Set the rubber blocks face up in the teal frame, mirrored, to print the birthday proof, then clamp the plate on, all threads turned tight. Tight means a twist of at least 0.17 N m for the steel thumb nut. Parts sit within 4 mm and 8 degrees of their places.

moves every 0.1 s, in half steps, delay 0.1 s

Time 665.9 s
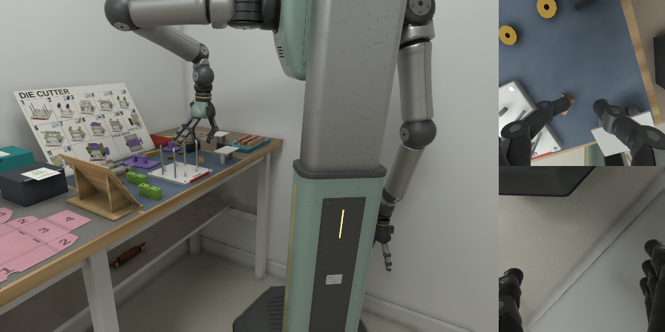C520 R637692521506600502479499598126t500425645i523574647m500574647r477574647e631553481 L458577533498600499589502545024t500522645i523398629m500480647r477400631e411473490

L498526462500536497500
L500532483498516499500
L501526496500506500500
L501516498
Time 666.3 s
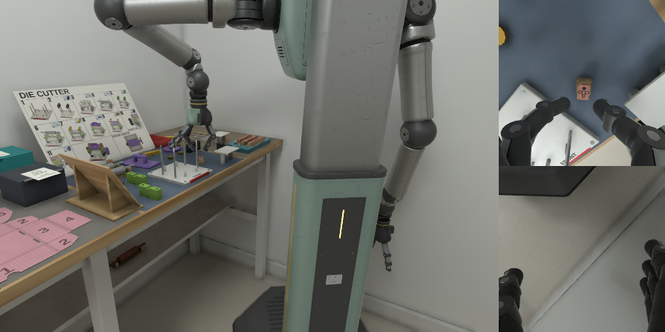C520 R637692521506600502479499598126t500425645i523574647m500574647r477574647e631553481 L457581524500600500599500516024t500522645i523398629m500480647r477400631e411473479

hold
hold
hold
hold
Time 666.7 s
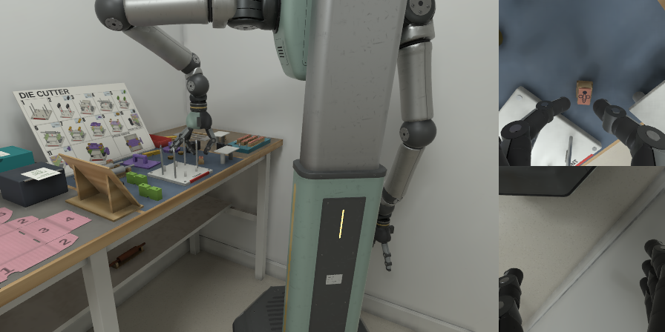C520 R637692521506600502479499598126t500425645i523574647m500574647r477574647e631553481 L457584523500600500599500515024t500522645i523398629m500480647r477400631e411473480

hold
L504498501
hold
hold
hold
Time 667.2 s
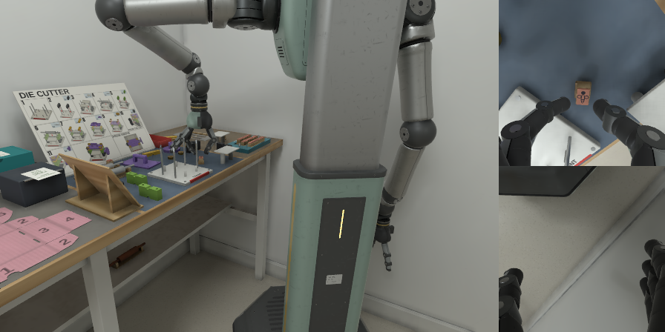C520 R637693521506600502479499598126t500425645i523574647m500574647r477574647e631553481 L457584524500600500599500515024t500522645i523398629m500480647r477400631e411473480

L503506500
L503512500
L501516498
L501518498
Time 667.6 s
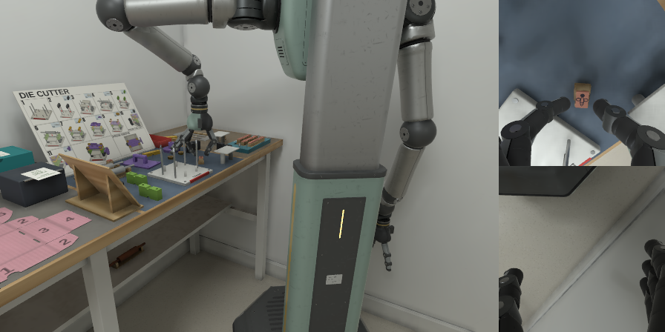C520 R637693521506600502479499598126t500425645i523574647m500574647r477574647e631553481 L457585524500600500599500515024t500522645i523398629m500480647r477400631e411474481

L503516500
L503510500t500498500m500502500r500497498
L501506498t500495500m500505500
hold
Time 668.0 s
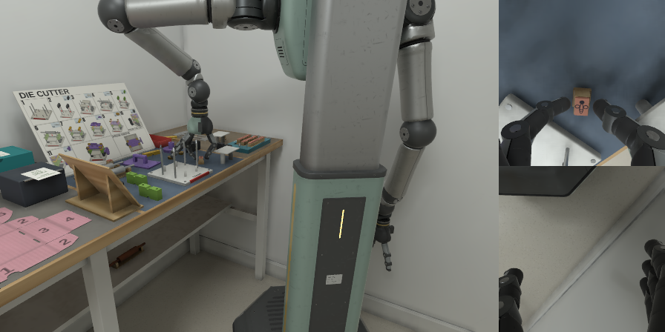C520 R637693521506600502479499598126t500425645i523574647m500574647r477574647e631553481 L458589524500600500599500515023t500521645i523398629m500480647r477399631e411475483

L501500498t500495500m500505500
Lt500495500m500506500
Lt500498500m500506500
L501496498t500498499i500501501m500505498r500501501
L501490498t500496498i500506505m500507496r500506505
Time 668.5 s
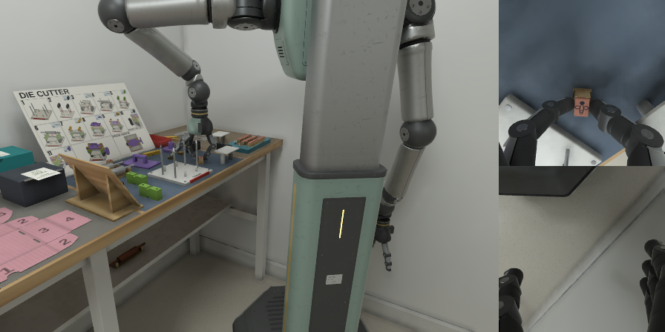C520 R637693521506600502479499598126t500425645i523574647m500574647r477574647e631553481 L457589524500600500599500515014t500517645i523398629m500485648r477398629e411475484

L501478498
L501456498t500493498i500506505m500508497r500506505
L502438501500496500500i500506505r500506505
L502440514499484502500i500506505r500506505
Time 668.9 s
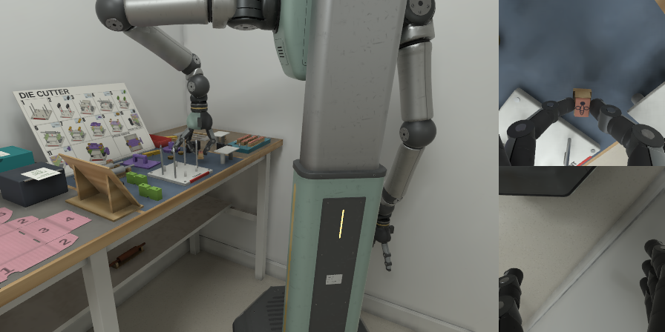C520 R637693521506600502479499598126t500425645i523574647m500574647r477574647e631553481 L457582524500600500599500515013t500516645i523403634m500486646r477403634e411474481

L505454531499468502500
L506474556500444500500i500501501r500502501
L507490575500422500500i500499499r500499499
L513498581500412500500
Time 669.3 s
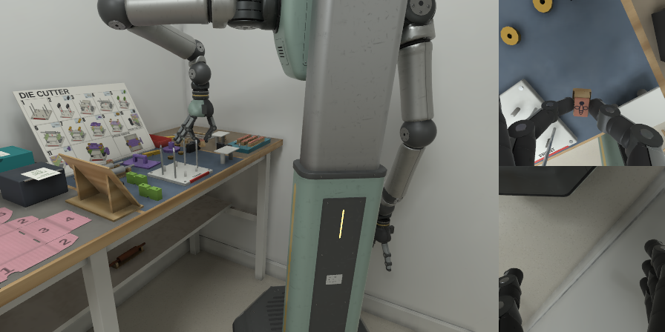C520 R637692521506600502479499598126t500425645i523574647m500574647r477574647e631553481 L458574533500600500589500546013t500516645i523408638m500485647r477409639e411472484

L517500582500410500500
L526498580502406501500e514500589
L532498575502404501500e521498590
L540498571502404501500e525498588
